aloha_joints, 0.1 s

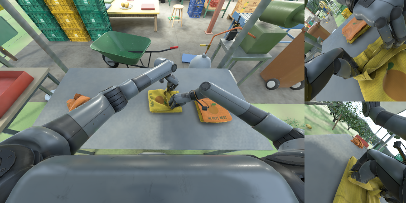R joints 17 60 -37 108 112 -54 -73, 447 -137 58, 1 35 -94, 0 94 35, 0, tips 14 37 123, 24 51 125, 6 53 125, -13 48 121. L joints 61 0 -51 48 67 -65 -45, 596 -131 55, 0 14 -99, 0 99 14, 0, tips 16 -40 125, 24 -54 126, 6 -53 126, -13 -47 121. Torso joints 709. Base. Head 0 58. Camera 119 0 649, 53 0 -85, 0 -100 0
[1.061, 0.001, -0.882, 0.830, 1.176, -1.142, -0.788, 0.00, 0.016, -0.040, 0.125, 0.024, -0.054, 0.126, 0.006, -0.053, 0.126, -0.013, -0.047, 0.121, 0.301, 1.049, -0.641, 1.883, 1.952, -0.944, -1.278, 0.00, 0.014, 0.037, 0.123, 0.024, 0.051, 0.125, 0.006, 0.053, 0.125, -0.013, 0.048, 0.121, 0.709, 0.000, 0.000, 0.000, -0.001, 1.013]

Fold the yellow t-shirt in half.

[1.045, 0.015, -0.868, 0.866, 1.180, -1.138, -0.787, 0.00, 0.023, -0.084, 0.100, 0.022, -0.026, 0.112, 0.006, -0.038, 0.118, -0.012, -0.047, 0.120, 0.318, 1.063, -0.661, 1.925, 1.910, -0.924, -1.217, 0.00, 0.023, 0.078, 0.102, 0.022, 0.025, 0.112, 0.006, 0.039, 0.118, -0.012, 0.048, 0.121, 0.709, 0.000, 0.000, 0.000, -0.004, 1.013]
